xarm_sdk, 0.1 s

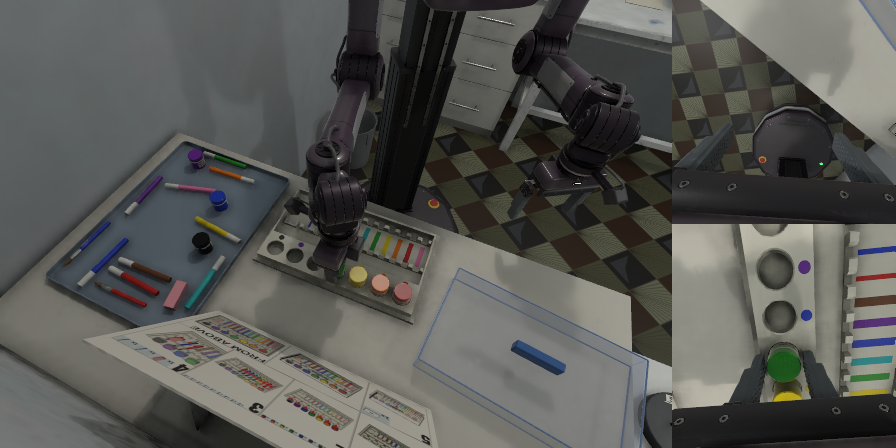R 479 -333 40, 0 0 -100, -85 52 0, 40. L 433 95 98, 0 0 -100, 0 -100 0, 110. Base. Camera 813 -396 670, -57 10 -82, 14 99 2
right.set_servo_cartesian([479.1, -333.0, 40.4, 179.9, 0.0, -121.5])
right.set_gripper_position(313)
left.set_servo_cartesian([433.0, 94.7, 98.3, -179.9, 0.1, 0.0])
left.set_gripper_position(850)
base.move(0.0, 0.0, 0.0)

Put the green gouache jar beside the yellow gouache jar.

right.set_servo_cartesian([479.2, -332.9, 40.4, 179.9, 0.1, -121.5])
right.set_gripper_position(346)
left.set_servo_cartesian([433.2, 94.8, 98.2, -180.0, 0.1, 0.0])
